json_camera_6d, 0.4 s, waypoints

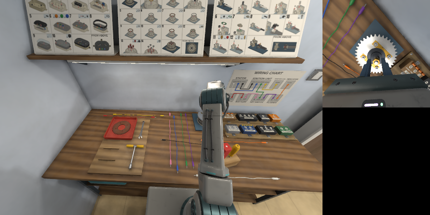R 375 32 918, 0 76 65, 70 -47 54, 29. Base. Head 2 41. Camera 760, 0 -75 -66
{"arm": {"position": [0.375, 0.032, 0.918], "rotation": [-0.712, -0.458, 0.532, 0.702, -0.468, 0.537], "gripper": 0.029}, "base": [0.000, 0.000, 0.000], "head": [0.040, 0.719]}

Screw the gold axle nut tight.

{"arm": {"position": [0.373, 0.014, 0.894], "rotation": [-0.712, -0.459, 0.532, 0.703, -0.467, 0.537], "gripper": 0.069}, "base": [0.000, 0.000, -0.001], "head": [0.040, 0.719]}
